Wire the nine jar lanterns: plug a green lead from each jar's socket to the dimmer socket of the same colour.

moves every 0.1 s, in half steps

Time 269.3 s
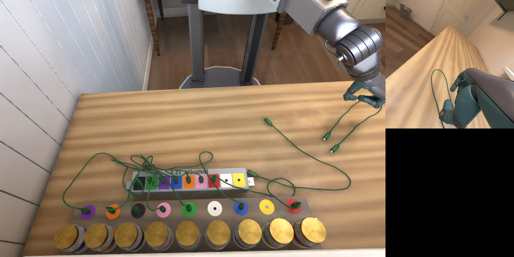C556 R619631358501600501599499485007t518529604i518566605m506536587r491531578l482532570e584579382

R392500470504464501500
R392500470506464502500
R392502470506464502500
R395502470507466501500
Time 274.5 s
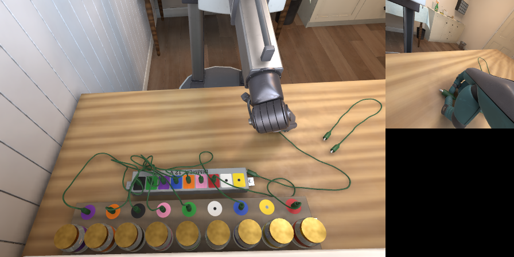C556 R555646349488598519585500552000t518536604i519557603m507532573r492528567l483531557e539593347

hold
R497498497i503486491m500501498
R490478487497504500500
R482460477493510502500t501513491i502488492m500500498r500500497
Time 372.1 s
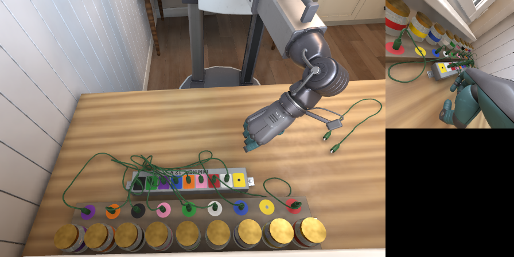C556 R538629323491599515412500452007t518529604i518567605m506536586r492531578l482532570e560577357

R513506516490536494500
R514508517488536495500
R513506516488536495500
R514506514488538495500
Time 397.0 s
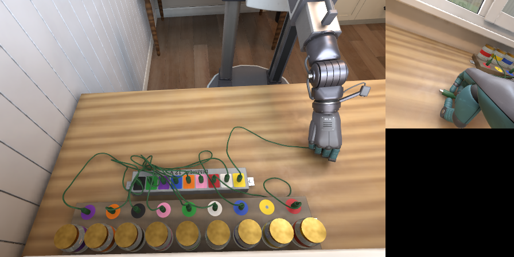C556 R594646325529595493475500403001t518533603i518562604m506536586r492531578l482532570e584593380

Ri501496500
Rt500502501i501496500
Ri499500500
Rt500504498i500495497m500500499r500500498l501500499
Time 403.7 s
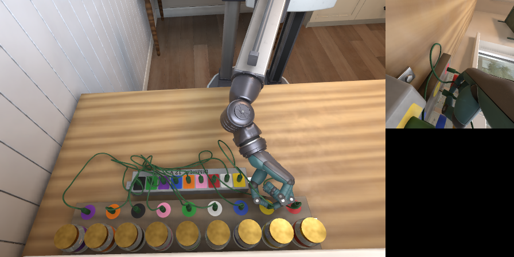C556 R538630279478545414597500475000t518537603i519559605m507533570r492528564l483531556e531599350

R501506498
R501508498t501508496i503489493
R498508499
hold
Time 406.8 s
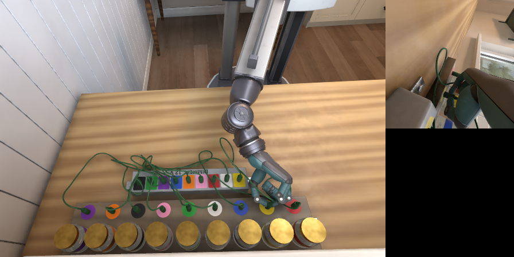C556 R538635281478545414597500475000t514538604i519557604m507533570r492528564l483531556e532603352

R500520497
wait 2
R503522497
R505524497
R502524494
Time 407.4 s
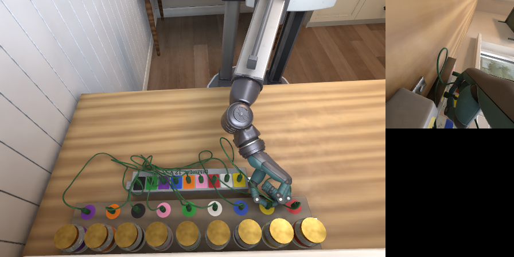C556 R538635281478545414597500475000t513538604i519557604m507533570r492528564l483531556e532603352

R499526492
R497526495
R496526499
R502524501
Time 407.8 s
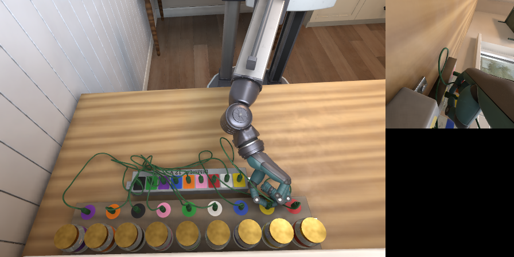C556 R538635281478546414597499475000t512539603i519558603m507533570r492528564l483531556e531604351

R504524501
hold
R503522497
hold
R503522497
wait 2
R503512497
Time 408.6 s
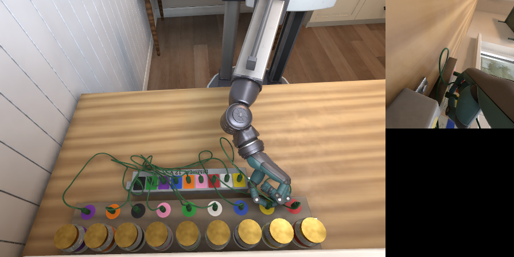C556 R538635281478546414597499475000t512539603i519558603m507533570r492528564l483531556e531604351

R504502498
R504498498
R504498498
R504498498
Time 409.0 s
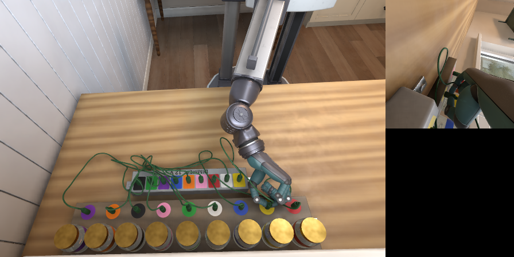C556 R538635281478546414597500475000t514538604i519558603m507533570r492528564l483531556e531603352

hold
hold
R501500498t507525479i506476479m500500501r499501500l500500502
R498498499t505514490i503487491m500501507r500500503l500500505
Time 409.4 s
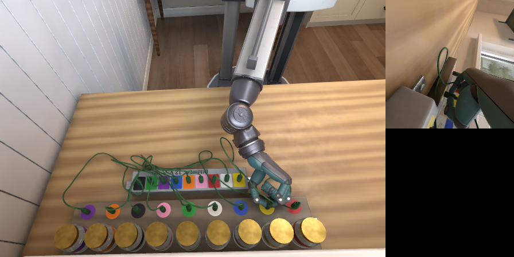C556 R538635281478545414597500475000t514538604i519557603m507533570r492528564l483531556e531603352

Rt504499499i500502500m500502513r499501507l500500511
R500496503t503491500i499509501m500503514r500500509l499501513
R504492511t502490501i498510502r500501504
R505492519t501490501i498509502r500501503
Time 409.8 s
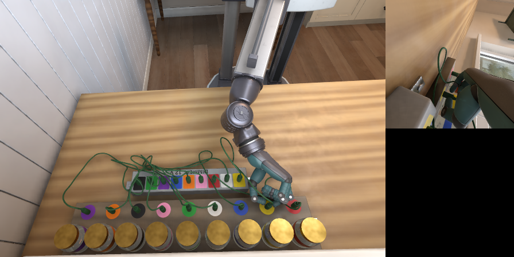C556 R539634282478545414597500475003t517531604i518564604m507535584r492529574l482531568e532602353

R505492525t500497500i499503501m500501503r499501502
R506494524i500499500r499501503l501501502
R504496514t500502500
Rt500501500r500501502
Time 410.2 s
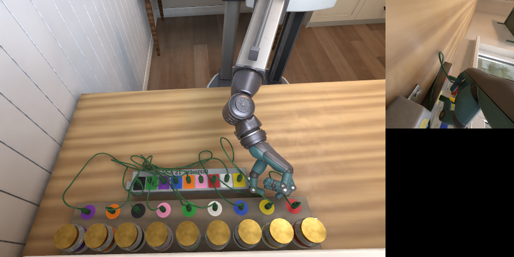C556 R540632287478545414597500475008t517528604i518567605m507536587r491531577l481532570e533600357

hold
hold
R499500502
R497498503
R497494503
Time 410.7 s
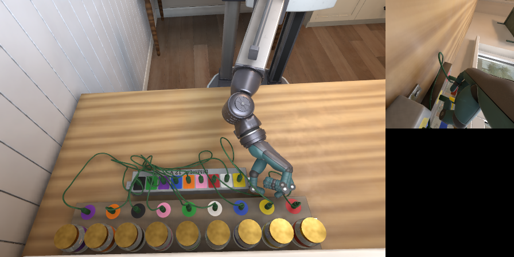C556 R539632287478545414597500475007t517529604i518566605m507536587r492531578l482532570e533600358

R499490502
R499490502
R499490502
R499488502
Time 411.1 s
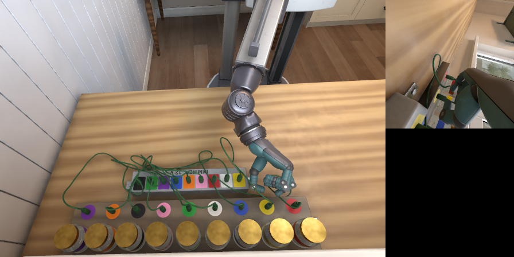C556 R539630287478545414597500475007t517529604i518566605m507536587r492531578l482532570e533599358

R499488502
R499488502
R500488500
R500488500
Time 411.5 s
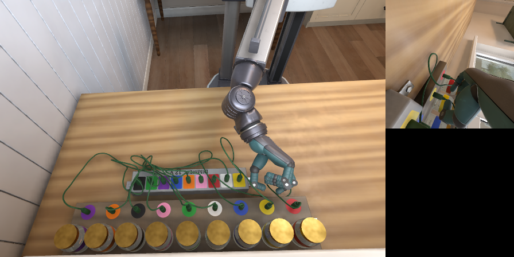C556 R539627288478545414597500475007t517529604i518566605m507536587r492531578l482532570e533596359

R500488500
R498490499
R498492499
hold
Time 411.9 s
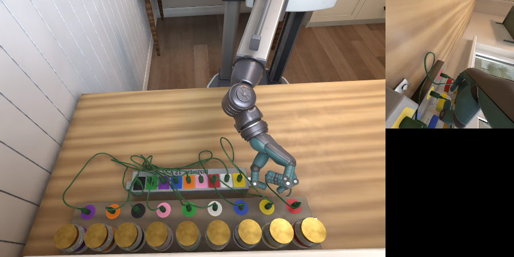C556 R539625288478545414597500475007t517529604i518566605m507536587r492531578l482532570e533594359

R500498500
hold
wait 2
R489482509504500498500
R478464520507500498500
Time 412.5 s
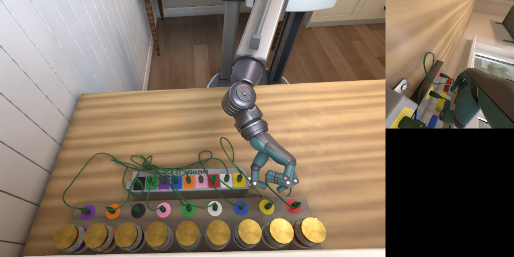C556 R539624289478546414597500475007t517529604i518566605m507536587r492531578l482532570e532593359

R464456530515500497500
R456458537524500494500
R453458541528500492500
R451460543528500492500
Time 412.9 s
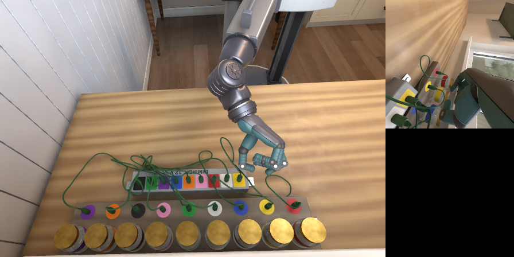C556 R531615296480559422597500475007t517529604i518566605m507536587r492531578l482532570e524580362

R451460543526500493500
R453462541528500495500
R453462541529500493500
R450464541528500492500
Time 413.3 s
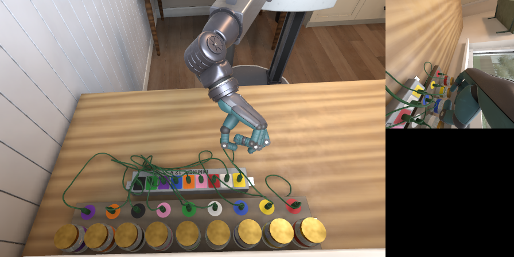C556 R521607306483574435597500475007t517529604i518566605m507536587r492531578l482532570e514568364

R451466543526500493500
R454466540525500495500
R463474532519500495500
R472480524514500496500
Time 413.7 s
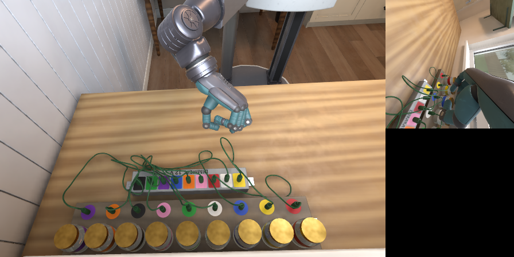C556 R512601316487585448597500475007t517529604i518566605m507536587r492531578l482532570e504558366

R484490513
R493496505504500498500
hold
R498500499502500501500
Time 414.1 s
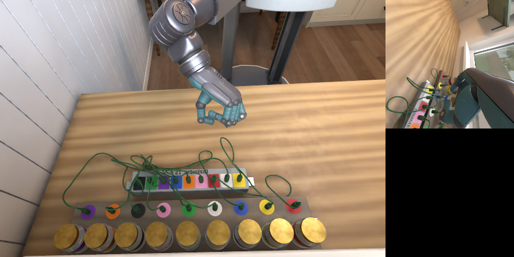C556 R510600318488587452597499475007t517529604i518566605m507536587r492531578l482532570e502556366

hold
hold
R501500498
hold
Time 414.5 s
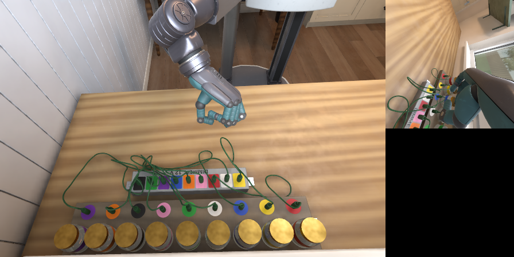C556 R509600318487587452597500475007t517529604i518566605m507536587r492531578l482532570e502556366

hold
hold
hold
hold
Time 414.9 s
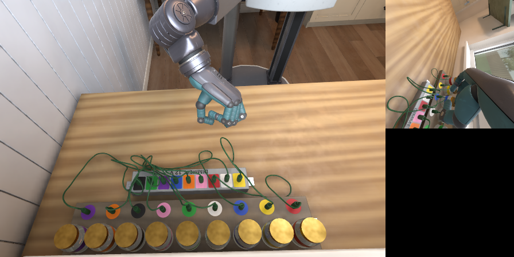C556 R510600318487587452597500475007t517529604i518566605m507536587r492531578l482532570e502556366

done
